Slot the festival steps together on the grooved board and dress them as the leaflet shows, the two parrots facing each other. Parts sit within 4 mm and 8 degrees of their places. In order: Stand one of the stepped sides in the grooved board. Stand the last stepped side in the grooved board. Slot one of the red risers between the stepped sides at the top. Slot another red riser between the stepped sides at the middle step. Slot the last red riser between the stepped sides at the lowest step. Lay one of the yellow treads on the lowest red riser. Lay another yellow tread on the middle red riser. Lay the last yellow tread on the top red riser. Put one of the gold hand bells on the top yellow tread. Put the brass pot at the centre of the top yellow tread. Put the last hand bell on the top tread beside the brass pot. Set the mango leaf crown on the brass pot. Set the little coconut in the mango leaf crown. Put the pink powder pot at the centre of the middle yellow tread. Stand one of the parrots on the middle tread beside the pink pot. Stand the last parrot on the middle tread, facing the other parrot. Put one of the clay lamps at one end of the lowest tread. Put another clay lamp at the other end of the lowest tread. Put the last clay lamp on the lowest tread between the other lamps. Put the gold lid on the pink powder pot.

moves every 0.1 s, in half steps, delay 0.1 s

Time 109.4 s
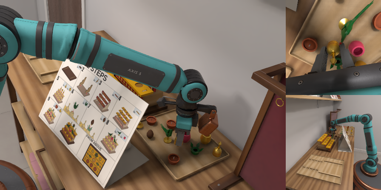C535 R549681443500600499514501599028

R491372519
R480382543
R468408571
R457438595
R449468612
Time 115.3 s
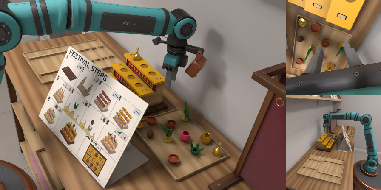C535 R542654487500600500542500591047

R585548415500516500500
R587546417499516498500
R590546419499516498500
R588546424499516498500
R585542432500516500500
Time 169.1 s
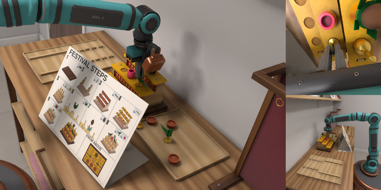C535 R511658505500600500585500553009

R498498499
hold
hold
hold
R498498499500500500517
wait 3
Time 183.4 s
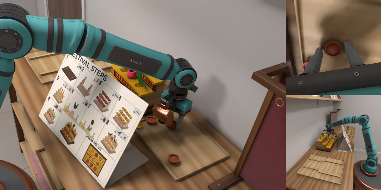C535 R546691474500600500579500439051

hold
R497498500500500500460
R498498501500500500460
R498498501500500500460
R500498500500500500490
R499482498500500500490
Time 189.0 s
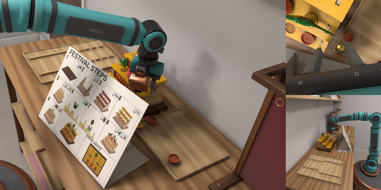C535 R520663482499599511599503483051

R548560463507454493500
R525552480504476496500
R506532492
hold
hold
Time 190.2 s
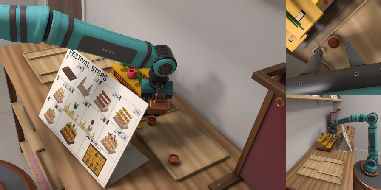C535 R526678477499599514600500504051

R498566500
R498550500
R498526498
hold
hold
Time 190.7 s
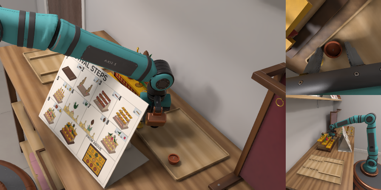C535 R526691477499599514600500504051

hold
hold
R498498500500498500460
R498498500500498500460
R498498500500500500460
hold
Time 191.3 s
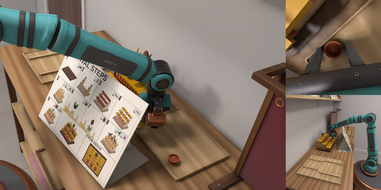C535 R526691477499599514600500505051

hold
hold
R498496500500500500460
hold
R500492500
R500472500
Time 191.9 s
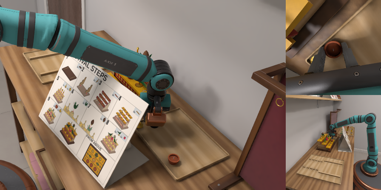C535 R526691477499599514600500504037

R500446498
R498412498
R496388498
R496374502
R492370506500502500500
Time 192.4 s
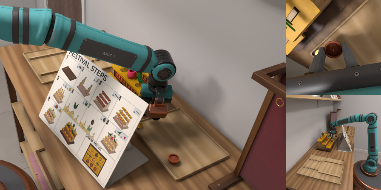C535 R526678477499599514600500504037

R479380519500508500500
R463392537500516500500
R441420559500526500500
R426448576498534500500
R416476586500538502500
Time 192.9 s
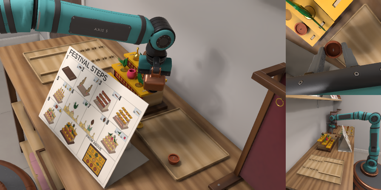C535 R519652484501599513600500493037

R411492590500538500500
R409498590502540500500
R410502590500540500500
R409502589502540501500
R412508587503538501500
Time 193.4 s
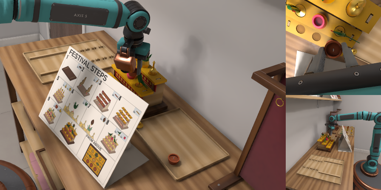C535 R500651504505599512593499463037

R417526584503538501500
R422546577503534501500
R442572559503526501500
R460584538503516501500
R480578517
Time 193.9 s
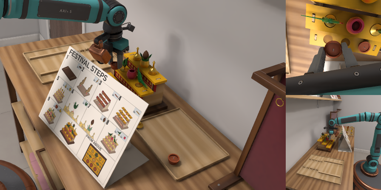C535 R485658520508599511581500442037

R491560504500504500500
R497532500
hold
hold
hold
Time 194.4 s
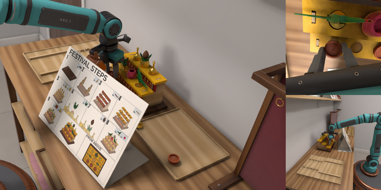C535 R482671522509599511579500439037

R498510497
R498524497
R499532498
R499526498
R499514498
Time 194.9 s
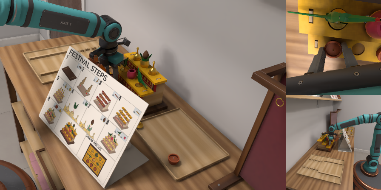C535 R482675522509599511579500439037

hold
hold
R499498498
hold
R499498498500500500514
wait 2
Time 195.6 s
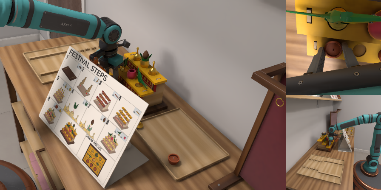C535 R482676522509599511579500439050

hold
R499492498
R499470498
R499440496500498500500
R506406485498490501500
R515390471497476500500
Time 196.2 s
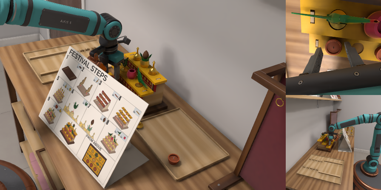C535 R482670522508599511579500439051

R535398446493452498500
R550422421491430497500
R565454401487412498500
R569476393488406499500
R571490390487404499500
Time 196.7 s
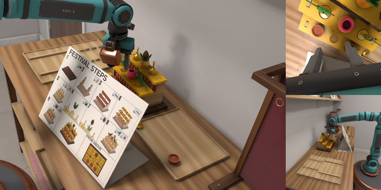C535 R492653508505600508598497480051

R568494390490404499500
R570494389490402500500
R569494390492402501500
R571494390491402501500
R570494392492404503500
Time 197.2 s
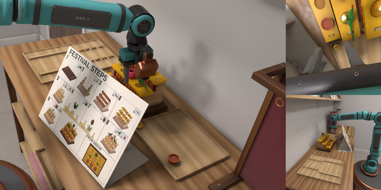C535 R507651485500600504586498551051

R569494390492404504500
R569492389493402504500
R570494391495402507500
R569492391497402506500
R570494392497404508500
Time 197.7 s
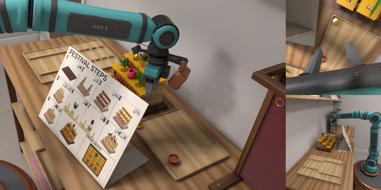C535 R523650461496600498529503596051

R568494393498404509500
R568498393499404510500
R568508395499404512500
R563536403500414510500
R551568417500426511500
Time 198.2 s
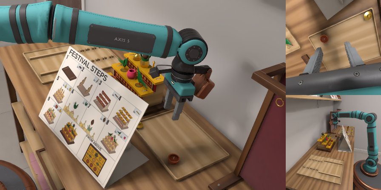C535 R538651438491599493457503590051

R534594446501450507500
R516604470499472504500
R506590489
R500566497
R497534500
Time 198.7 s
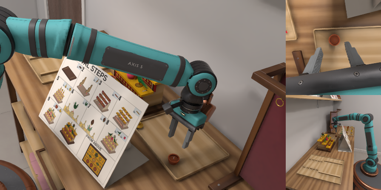C535 R544670428489599491433500574051

hold
hold
hold
R499498501500498500500
hold
hold
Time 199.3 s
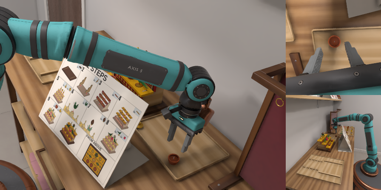C535 R544673428489599490433500574051

R500522500
R499546501
R497574500
R497578500
R497568500
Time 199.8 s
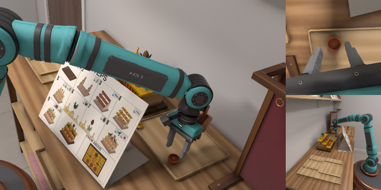C535 R544682428489599490432500574051

R500548500
R499526501
hold
hold
hold
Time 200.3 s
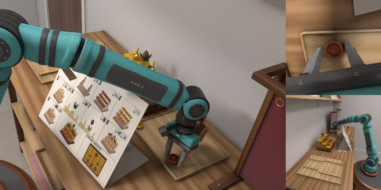C535 R544691428489599490432500574051

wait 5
R499496501501500499460
R497496503500500500460
R497496500500500500460
R497498500500500500490
R497484500500500500490
R499458501500500500490
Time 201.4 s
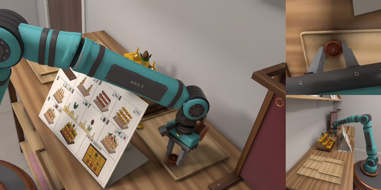C535 R544691429489599491432500574038

R499422501
R497390500
R493374507501494499500
R485370519503484500500
R472384542504466498500
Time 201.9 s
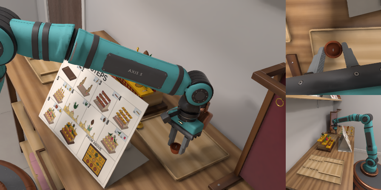C535 R544675429490599491432500573038

R455406565506444500500
R439436588507426499500
R431462601510414500500
R426482608509408499500
R426490609508406499500
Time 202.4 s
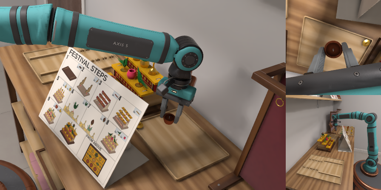C535 R535656443494599492408498538038

R425492610507406496500
R425492609508406497500
R426492607506406496500
R427492609503406496500
R428492609502406494500
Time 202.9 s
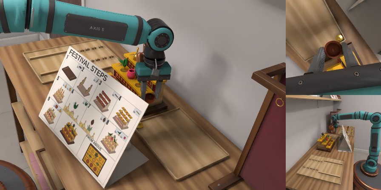C535 R519654467501600495405500468038

R427490609501406494500
R425492606499406494500
R425492608497406494500
R427506607495406494500
R430522603496410493500
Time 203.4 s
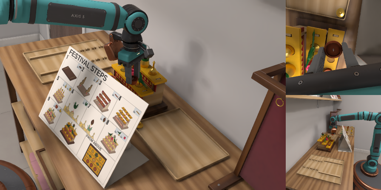C535 R501653493509600498456502410038

R440548587495422493500
R454576565497442495500
R473584540498464496500
R487574518
R494546506
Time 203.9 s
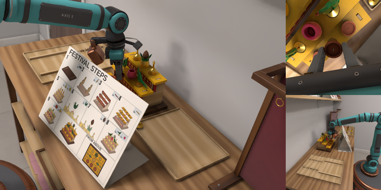C535 R491664508514599500501499400038

hold
R498504498
hold
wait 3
R500496496
hold
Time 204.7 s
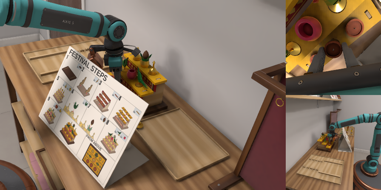C535 R491671509514599500504500400038

hold
hold
R498512498
R496524498500500502500
R498532498
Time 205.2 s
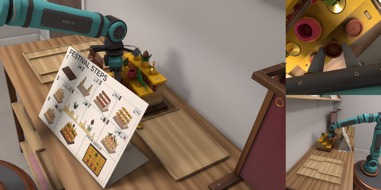C535 R491672509514599500504500400038

R498526498
R498514498
hold
R498498498
hold
hold
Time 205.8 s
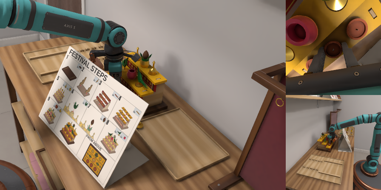C535 R491676509513599500504499400038

R498498498500500500510
R498498498500500500509
hold
hold
R500484498
R500458498
